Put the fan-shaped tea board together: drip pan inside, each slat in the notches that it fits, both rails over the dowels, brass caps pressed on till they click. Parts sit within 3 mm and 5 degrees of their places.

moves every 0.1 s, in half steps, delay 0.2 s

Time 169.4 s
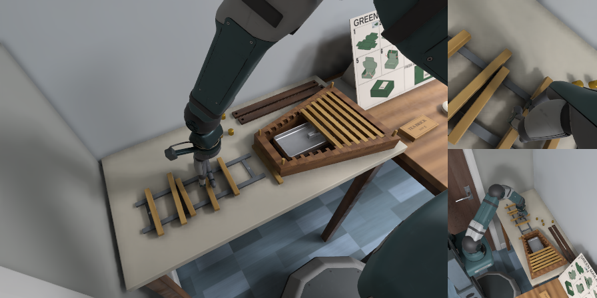C551 R482648336515583446471556577000t535561607i520542564m505541613e530517316

Rt491501501
Rt492501499
Rt493502499
Rt493502499
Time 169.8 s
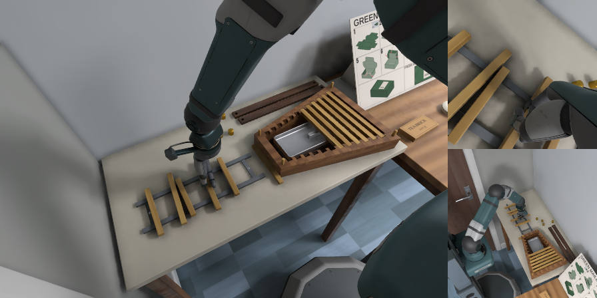C551 R482648335515583446471556577000t530561608i520542564m505541613e530517316

Rt493502499
hold
hold
R502492499
R502482499
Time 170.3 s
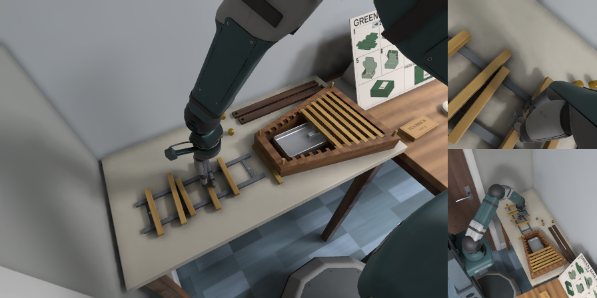C551 R482648335515583446471556577000t530561608i520542564m505541613e530517316

R501472502
R505466504
R519464509
R533464516
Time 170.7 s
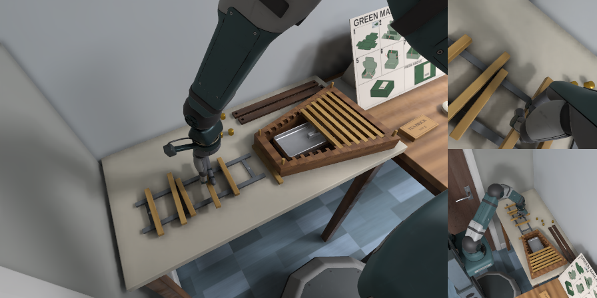C551 R483644336515583446471556578000t530562608i520542564m505541613e531514315

R552470525
R569474532500498500500
R582474540
R589474542500498497500
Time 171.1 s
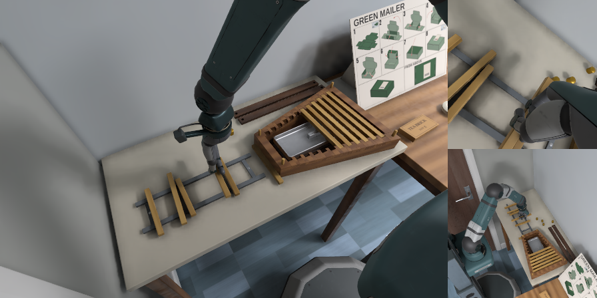C551 R491637339515583446471556578000t530562608i520542564m505541613e537508315

R586476542
R581478538500496497500
R578484538
R580488537
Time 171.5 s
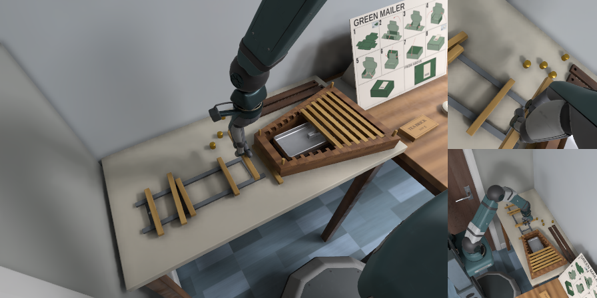C551 R509632348517583447471556578000t530562608i520542564m505541613e548501319

R584494539
R589498542500498497500
R593500544
R594500546502496499500
